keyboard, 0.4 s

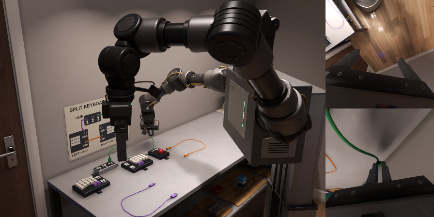R -77 749 1821, 6 83 55, -99 -1 11, 12. L -100 321 705, 0 100 0, 8 0 -100, 110. Base. Camera 816, 0 30 95, 100 0 0

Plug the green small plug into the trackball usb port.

R> d12 r13 s35 k15 e26 j7 x12
